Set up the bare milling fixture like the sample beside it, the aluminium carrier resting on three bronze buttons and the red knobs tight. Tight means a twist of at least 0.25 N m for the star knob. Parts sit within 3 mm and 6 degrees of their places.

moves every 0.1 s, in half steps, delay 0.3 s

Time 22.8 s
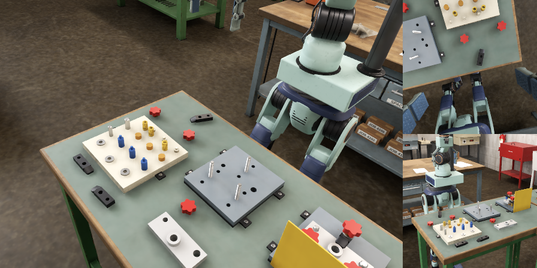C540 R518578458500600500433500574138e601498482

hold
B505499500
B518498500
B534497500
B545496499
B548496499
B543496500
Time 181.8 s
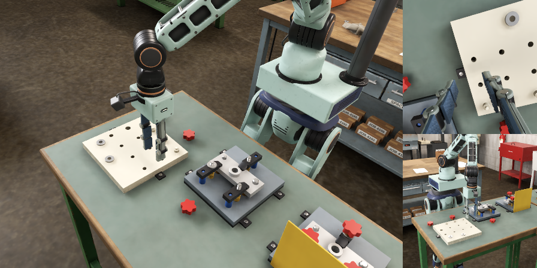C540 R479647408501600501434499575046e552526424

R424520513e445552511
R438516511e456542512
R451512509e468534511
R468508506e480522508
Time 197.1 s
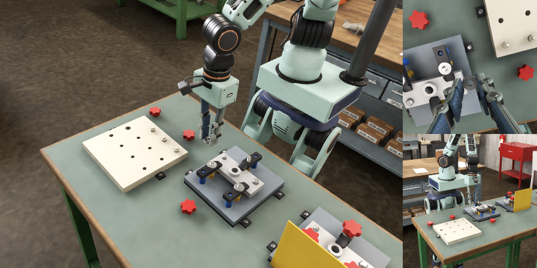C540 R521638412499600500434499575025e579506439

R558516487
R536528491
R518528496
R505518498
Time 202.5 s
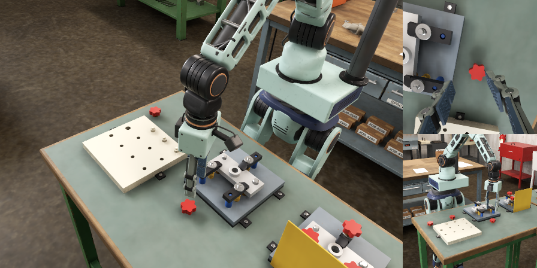C540 R508646376500600501469501405056e556522426

hold
R500502500
hold
hold
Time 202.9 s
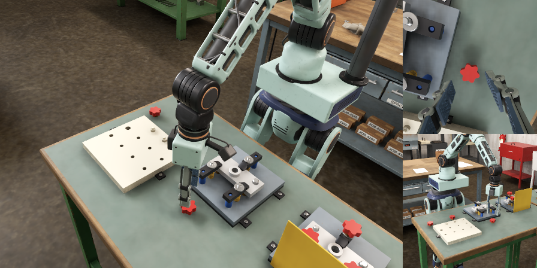C540 R506650375500600501472501404056e554525424

R500506500
R500518500
R500534500
R500546500
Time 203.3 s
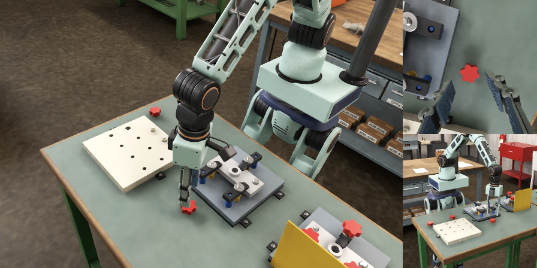C540 R506650375500600501472501404056e554525424

R500546500
R500536500
R500526500498500499500
R499518502
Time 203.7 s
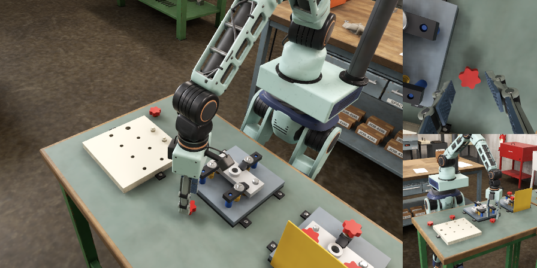C540 R506658375500600501472501404056e552528422

hold
R500502500
hold
R500500500500500500460
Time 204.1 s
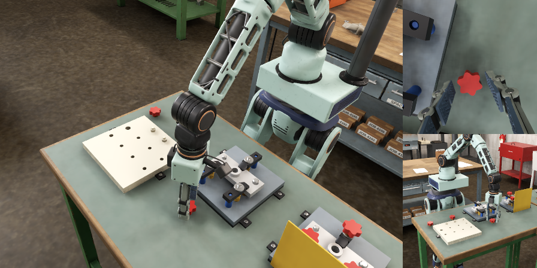C540 R506663375500600501472501404056e549531420

R500500500500500500460
R500500500500500500460
R500500500500500500460
R500500500500500500463
hold
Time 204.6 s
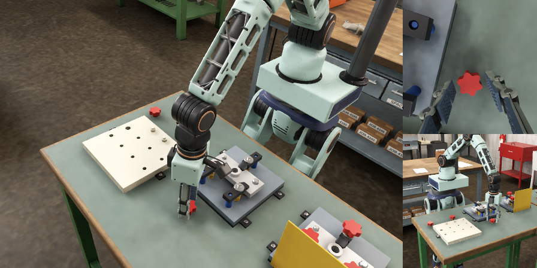C540 R506663375500600500472500404049e549531420

hold
hold
hold
hold
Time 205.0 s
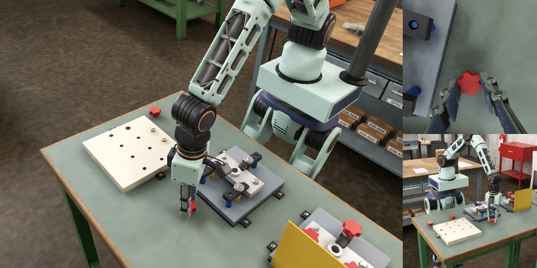C540 R506663375500600500472500404034e549531420

R500490500
R500478500
R503456504500496500500e519476512
R506442510502486501500
R512434517502452501500
R514436525501418498500
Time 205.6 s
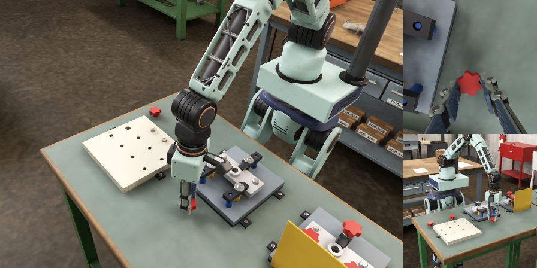C540 R506660375500600500472500404034e550530421

R516446530501400498500
R519458534501398498500
R520466535501402498500
R521474535501408498500e476476566
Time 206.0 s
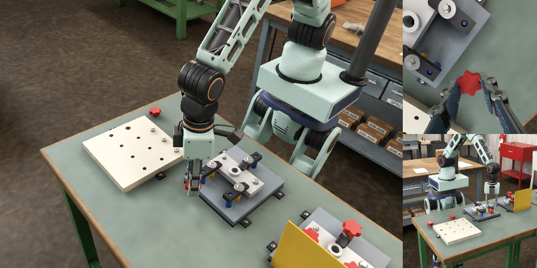C540 R509646380500600500516500401034e553521429

R520482532501420498500e448490581
R513486527500436500500e430506590
R513488522501448498500e419524589
R514488521501448498500e410542594
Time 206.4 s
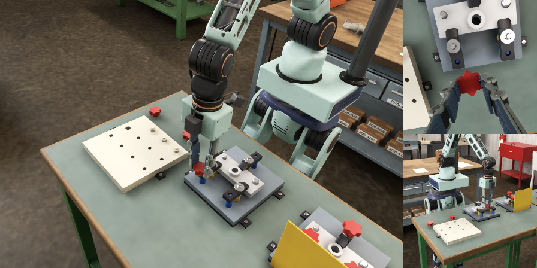C540 R513639387500600501578501437034e551514442

R513488522499452497500e409558593
R514490525499454497500e407576592
R516492526501456498500e401606587
R514498525500464500500e414612573
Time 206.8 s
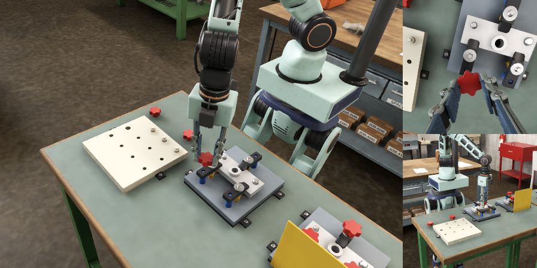C540 R517637392500600502597501474034e535518461

R514512525500478500500e449578548
R515520519500488500500e478540522
R509520509
R504514502
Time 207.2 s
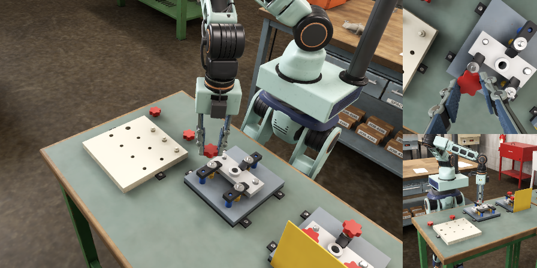C540 R519636398500600501600500503034e515538480

R502508501501500498500
hold
hold
R502506496
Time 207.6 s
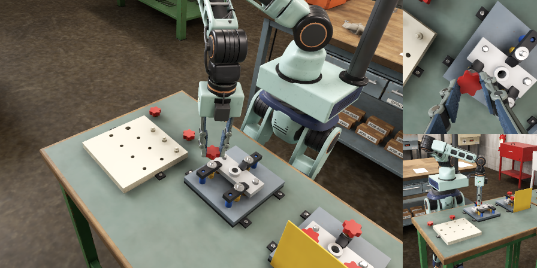C540 R521639400500600501600500506034e512543483

R504512493498500499500
R501514494
R501514498
R500512500
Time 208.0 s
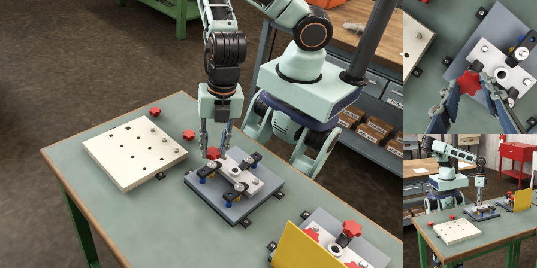C540 R521641399500600501600500506034e512544482

R500508500
R500504500
hold
hold
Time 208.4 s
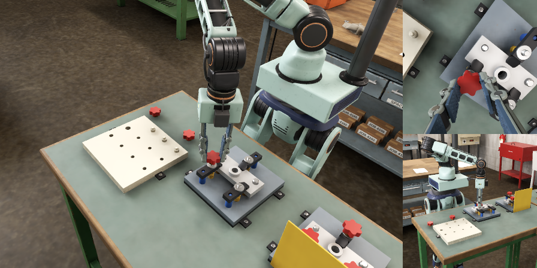C540 R521643399501600500600499506034e511545482

R498502499500550500500
R498504499500600500500e515472488
R498504499500618500500
R498504499500618500500
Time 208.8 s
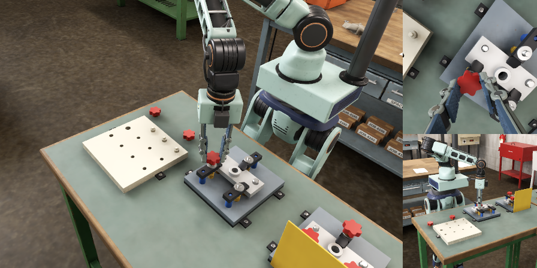C540 R521644399501600500600499502034e511546482

R500504500500618500500e524462483
R500504500500618500500
R499504502500618500500
R499504502500620500500e531462478
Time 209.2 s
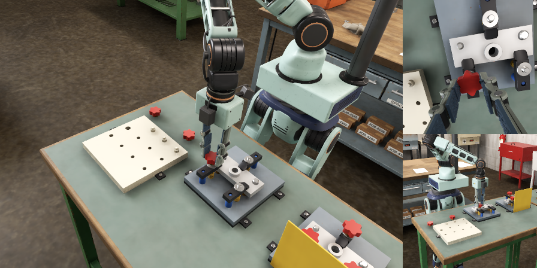C540 R521644400501600500556500417034e517536479

R499504502500618500500
R500504500500618500500
R500504500500620500500e534466472
R500504500500618500500
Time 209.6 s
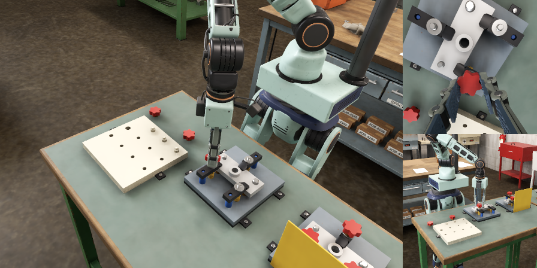C540 R521644400501600500482500402034e522529475

R500504500500618500500
R502504501500620500500
R500504500500616500500e534478472
R500504500500618500500
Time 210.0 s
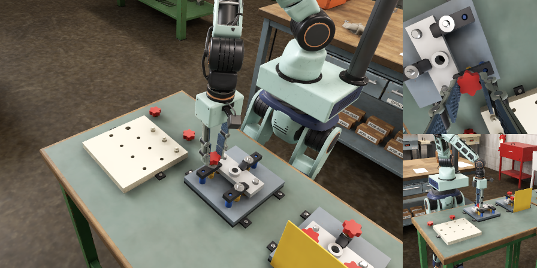C540 R521644400500600500412500453034e530521470

R500504500500618500500
R500504500500618500500
R500504500500618500500e528488476
R500504500500618500500
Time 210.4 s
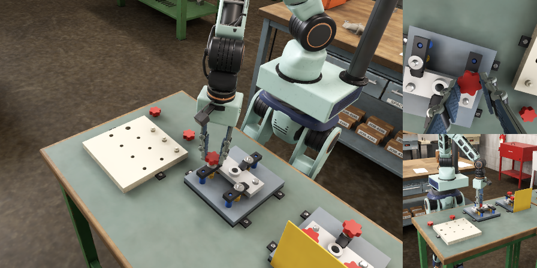C540 R521644400500600500408500540034e538515463

R500504500500618500500
R500504500500618500500
R500504500500618500500
R499504502500620500500e522494479
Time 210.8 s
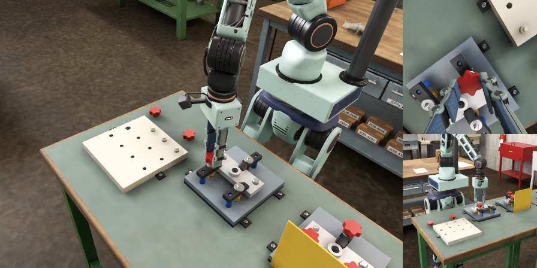C540 R522644400500600500485500599034e547511456

R499504502500620500500
R499504502500618500500
R499504502500618500500
R499504502500618500500
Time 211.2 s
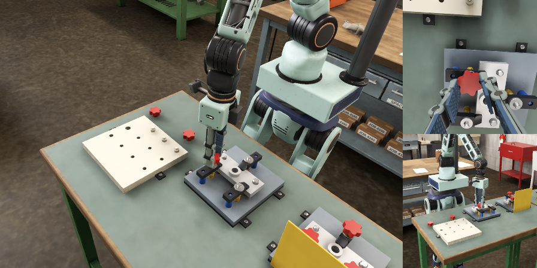C540 R521644400501600500559499581034e551510452

R499504502500618500500
R498504504500612500500e516500486
R498502504500570500500
R499502502500524500500
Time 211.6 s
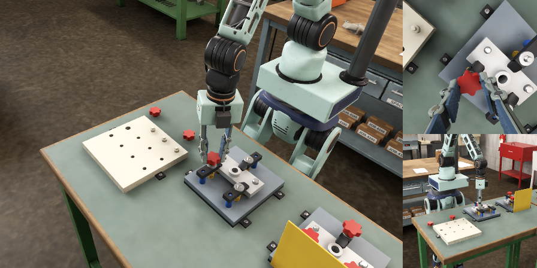C540 R521644400501600500600499493034e558509446

R499502502500504500500
hold
R499502502500500500519
hold
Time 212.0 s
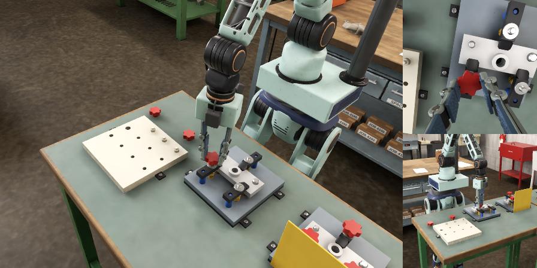C540 R521644400501600500593500463034e559509445

hold
R502502501
R502502501500490500500
R500500500500450500500
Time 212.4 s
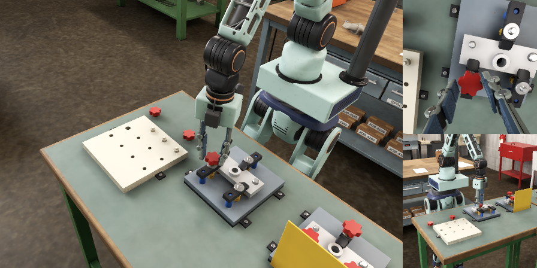C540 R521644400501600500593500463053e559509445

R501500498500406500500
R501500498500386500500
R502500501500382500500
R501500503500382500500e472502524
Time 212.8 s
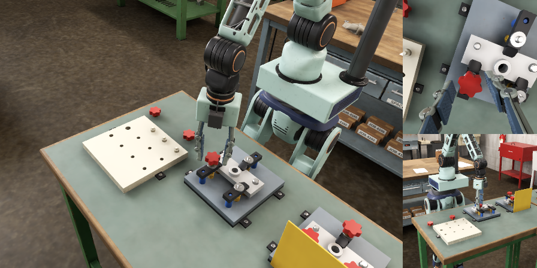C540 R521644400501600500599500488053e558509446

R502500501500382500500
R500500500500384500500
R500500500500382500500
R499500502500384500500e469510527
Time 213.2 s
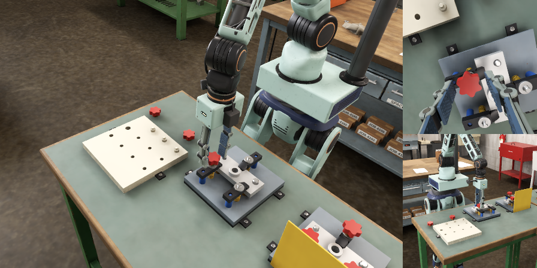C540 R521644400500600501571499570053e553510450

R499502502501384498500
R499502502501382498500
R500500500498382499500
R500500500500384500500
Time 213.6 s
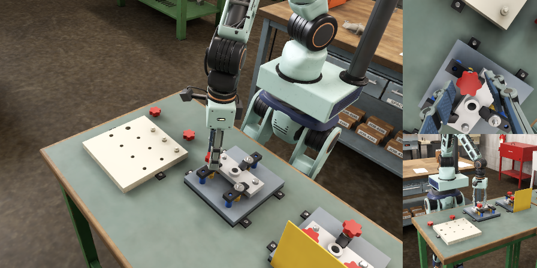C540 R521644400500600501479499598053e546512456

R498500499500384500500e464520527
R498502499500380500500
R497500501500382500500
R500500500500382500500e461526529
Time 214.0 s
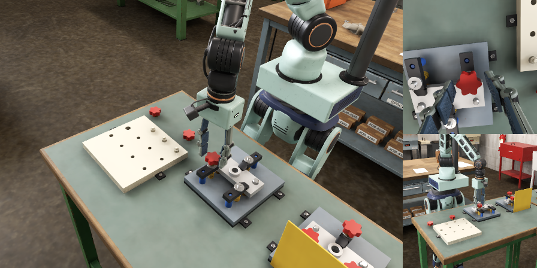C540 R521644400500600501416500554053e541513460

R500500500500382500500
R498502499500382500500
R501502498500382500500e462536526
R499500497500382500500
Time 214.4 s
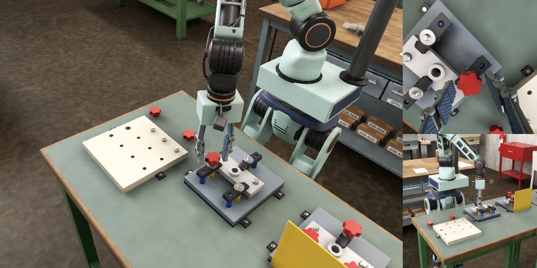C540 R521644400500600500405500468053e533518467

R498500499500382500500
R500500500500384500500e464540522
R501502498500380500500
R500502500500382500500
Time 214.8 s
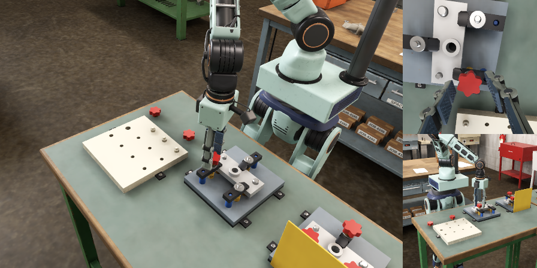C540 R521644400500600500465500406053e525526473

R501502498500382500500e471542517
R501500498500380500500
R501500498500392500500e476540512
R500500500500432500500
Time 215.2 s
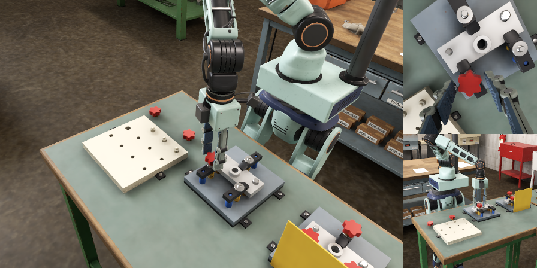C540 R521644400500600500552500415053e518534478

R500502500500476500500
hold
hold
R501500503500500500460
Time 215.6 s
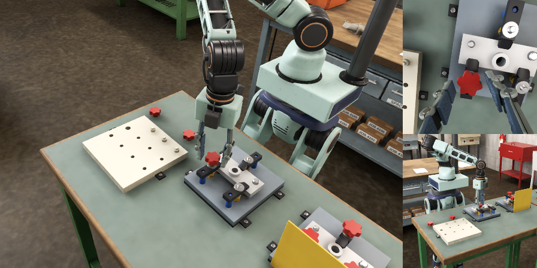C540 R521645399501600500593500463053e513542480

R503500504500500500460
R502498501500500500460
R500498500500508500460
R500500500500548500465
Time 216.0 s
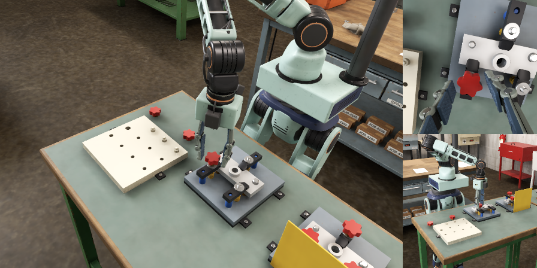C540 R521645400500600500593500463046e513542481

R500500500500588500500
R500500500500608500500e522466484
R500500500500612500500
R500500500500610500500
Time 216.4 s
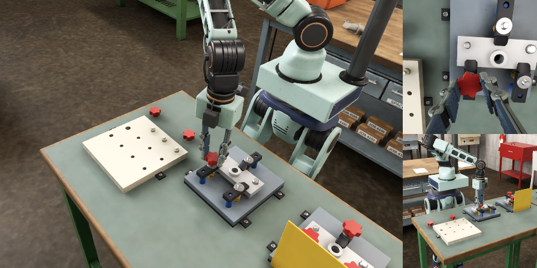C540 R521645400501600500575500434034e515538479

R500500500500610500500e528464480
R500500500500610500500
R500500500500610500500
R500500500500610500500e531468478
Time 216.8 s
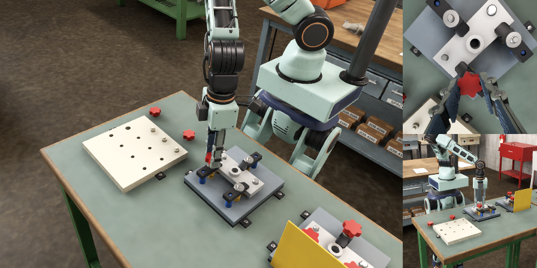C540 R521645400501600500512500401034e519532476

R500500500500612500500
R500500500500612500500
R500500500500612500500
R500500500500608500500e530478477
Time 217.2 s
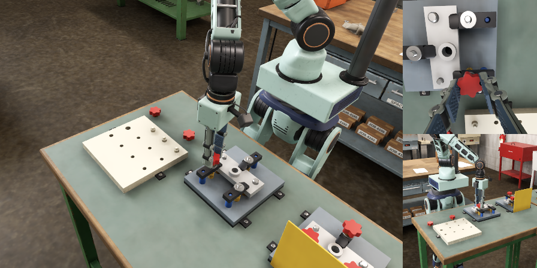C540 R521645400501600500434500425034e526524472

R500500500500608500500
R500500500500612500500
R500500500500612500500
R500500500500612500500
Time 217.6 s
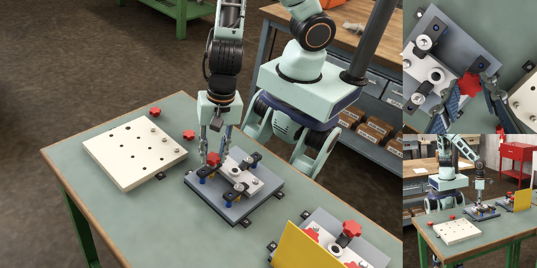C540 R521645400501600500400501508034e535517465

R502500501500610500500e527488478
R502500501500608500500
R502500501500612500500
R502500501500610500500
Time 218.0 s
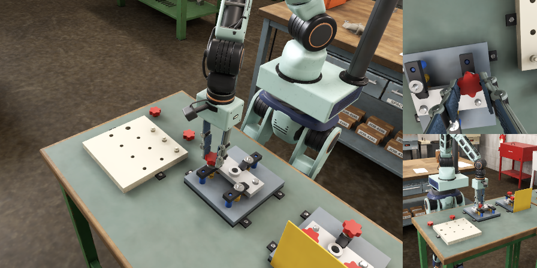C540 R521645400500600500432500574034e541514460

R502500501500610500500
R502500501500608500500e521494481
R502500501500608500500
R500500500500610500500
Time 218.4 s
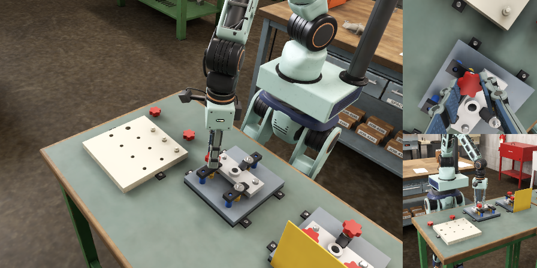C540 R521645400500600500510500599034e547511455

R500500500500610500500
R500500500500610500500
R502500501500610500500
R502500501500610500500e519498485
